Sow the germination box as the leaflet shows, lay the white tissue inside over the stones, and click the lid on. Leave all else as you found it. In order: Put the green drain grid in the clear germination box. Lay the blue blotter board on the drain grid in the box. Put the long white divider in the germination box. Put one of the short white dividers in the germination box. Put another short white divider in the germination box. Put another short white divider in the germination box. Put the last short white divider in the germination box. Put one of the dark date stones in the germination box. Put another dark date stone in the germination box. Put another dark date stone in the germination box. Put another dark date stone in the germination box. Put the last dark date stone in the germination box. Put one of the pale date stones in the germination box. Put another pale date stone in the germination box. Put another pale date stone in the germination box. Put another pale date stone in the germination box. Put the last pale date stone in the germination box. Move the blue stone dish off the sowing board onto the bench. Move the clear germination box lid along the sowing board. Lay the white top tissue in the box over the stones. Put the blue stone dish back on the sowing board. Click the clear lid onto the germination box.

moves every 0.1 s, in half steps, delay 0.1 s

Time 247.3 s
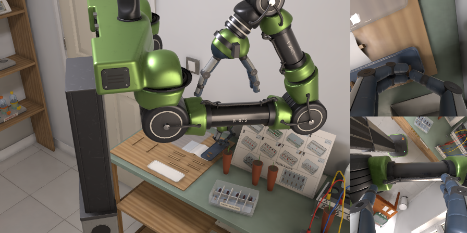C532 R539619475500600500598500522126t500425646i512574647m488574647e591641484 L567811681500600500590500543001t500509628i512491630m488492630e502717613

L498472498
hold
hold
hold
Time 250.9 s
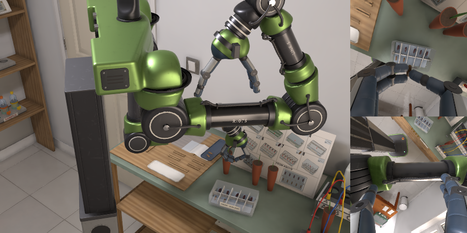C532 R539619475500600500598500522126t500425646i512574647m488574647e591641484 L567769585500600501596501471001t500509628i512491630m488492630e466728576

L496644442498512498500
L496620452500510498500
L497590464500508498500
L498554478
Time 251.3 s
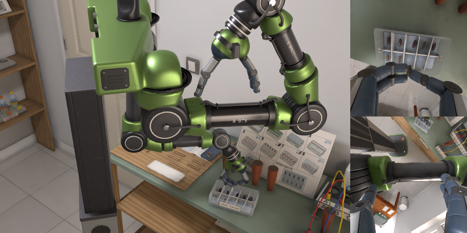C532 R539619475500600500598500522126t500425646i512574647m488574647e591641484 L567795574500600500593501463001t500509628i512491630m488492630e465728577

hold
hold
hold
hold
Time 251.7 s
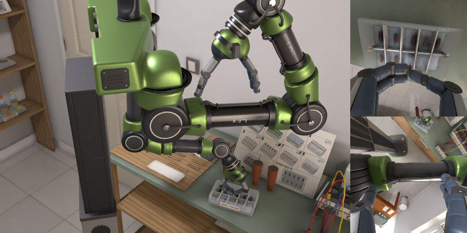C532 R539619475500600500598500522126t500425646i512574647m488574647e591641484 L567800572500600500592500462001t500509628i512491630m488492630e465728577

hold
hold
hold
L498500502
